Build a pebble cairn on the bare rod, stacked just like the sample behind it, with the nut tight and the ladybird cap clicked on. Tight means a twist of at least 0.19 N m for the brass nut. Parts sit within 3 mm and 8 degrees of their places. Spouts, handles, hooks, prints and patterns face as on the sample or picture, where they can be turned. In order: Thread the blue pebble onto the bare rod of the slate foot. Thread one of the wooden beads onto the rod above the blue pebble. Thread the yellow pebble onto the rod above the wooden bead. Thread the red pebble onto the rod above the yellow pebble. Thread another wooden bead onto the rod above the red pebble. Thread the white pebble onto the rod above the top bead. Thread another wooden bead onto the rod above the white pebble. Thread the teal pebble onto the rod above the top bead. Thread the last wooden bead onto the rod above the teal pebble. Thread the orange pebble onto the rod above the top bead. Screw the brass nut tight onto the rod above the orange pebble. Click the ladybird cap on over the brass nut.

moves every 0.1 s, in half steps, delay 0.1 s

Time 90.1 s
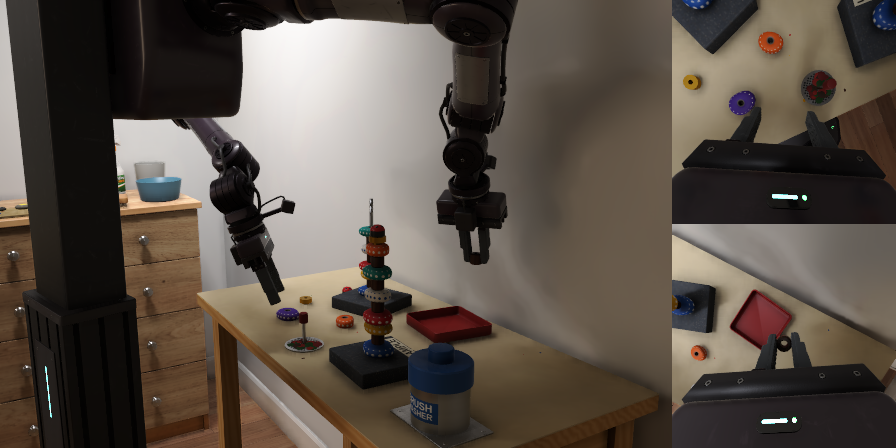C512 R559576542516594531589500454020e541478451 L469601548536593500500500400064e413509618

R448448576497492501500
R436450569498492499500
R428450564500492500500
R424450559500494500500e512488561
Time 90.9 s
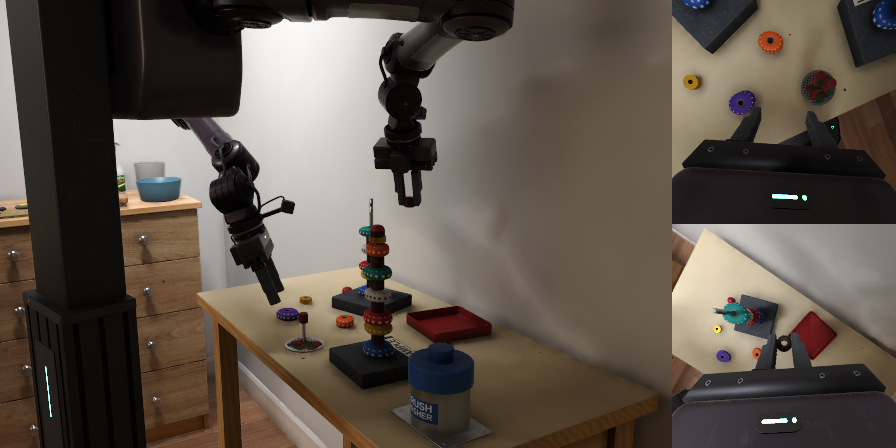C512 R530556568512594532593500464020e546474478 L469601548536593500500500400064e413509618

R435464556497488501500
R452476551499488502500
R469488542500488500500
R478500540501486498500
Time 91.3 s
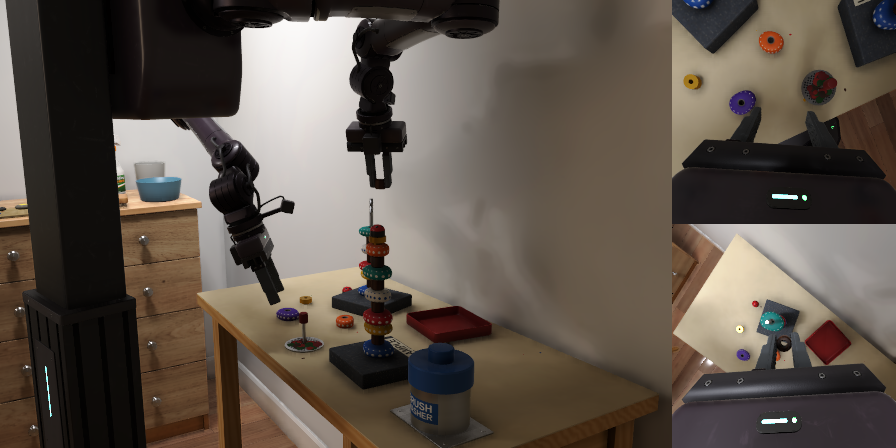C512 R519551579509595531596500472020e545473492 L469601549536593500500500400064e413509618

R481510542502486501500
R486520534502490501500
R489524521
R493516507
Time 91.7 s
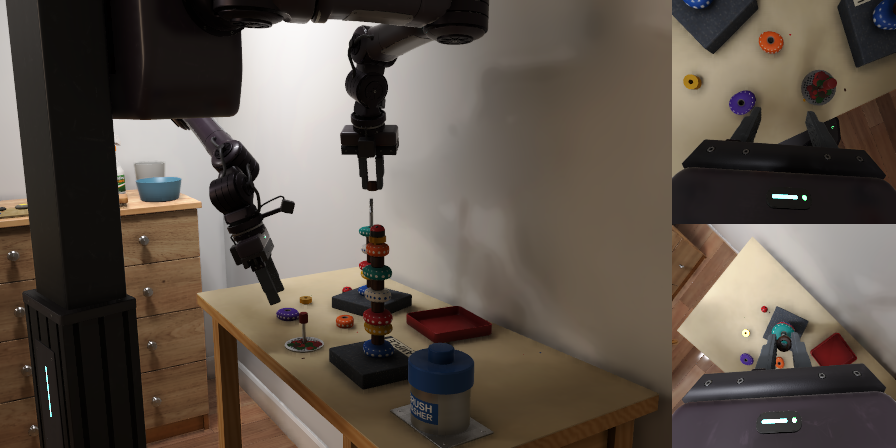C512 R516555587507594533598500480020e543475499 L469601549536593500500500400064e413509618

R497504501
hold
hold
hold
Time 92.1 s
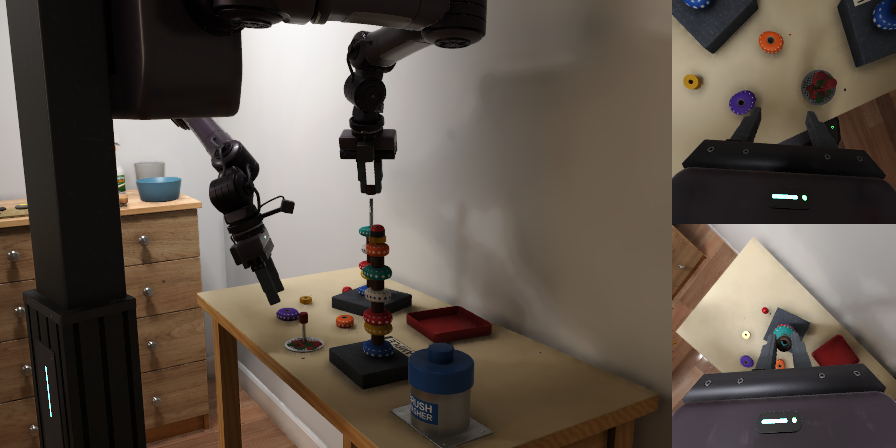C512 R516556587507594533598500479020e542476499 L469601548536593500500500400064e413509618

hold
R499498497
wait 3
R498506496
R498512496
R498516499
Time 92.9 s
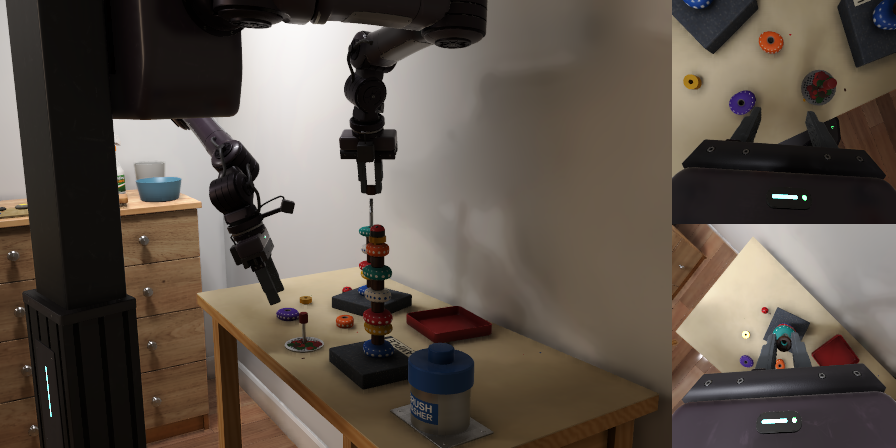C512 R516557587507594533598500479020e543476499 L469601548536593500500500400064e413509618

R498514499
hold
hold
hold
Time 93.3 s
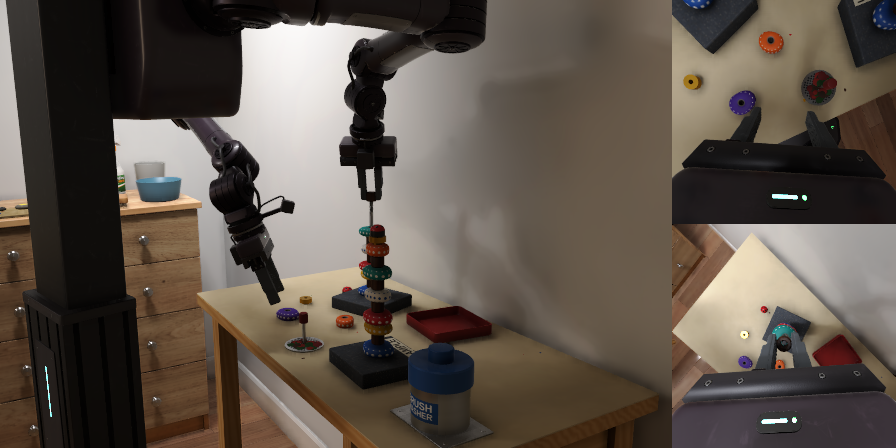C512 R516559587507594533598500479020e542477499 L469601548536593500500500400064e413509618

R498510499
R500524500e498502508
R500532500e496512507
R498534499503500499500e496516502
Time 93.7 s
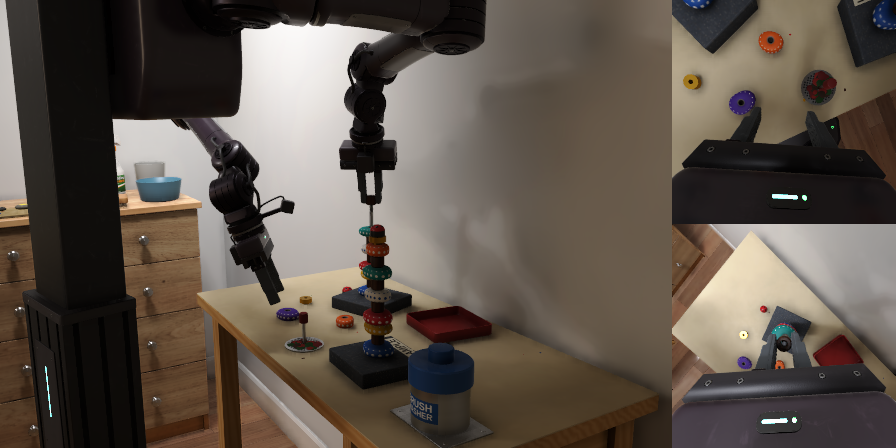C512 R516564587507594533598500479020e542479499 L469601548536593500500500400064e413509618

R498538499506500499500e498520496
R499538497507500497500
R498530496506500499500
R498522496503500499520
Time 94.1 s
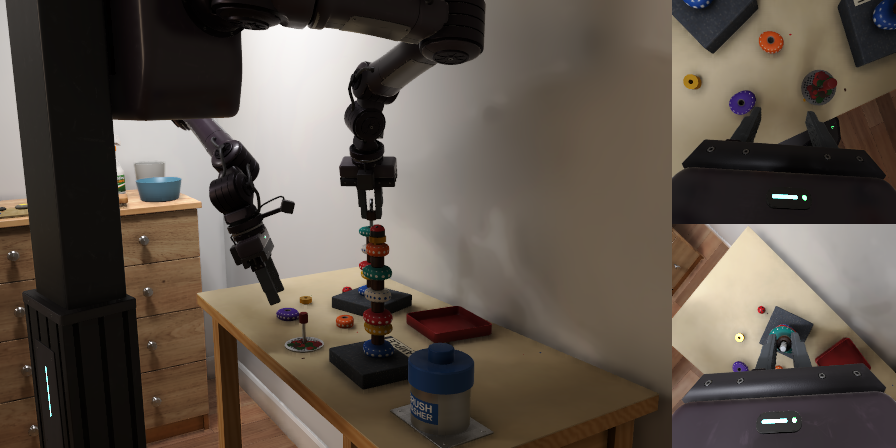C512 R516571587508593536598500479020e542483498 L469601548536593500500500400064e413509618

R498510499
hold
hold
hold
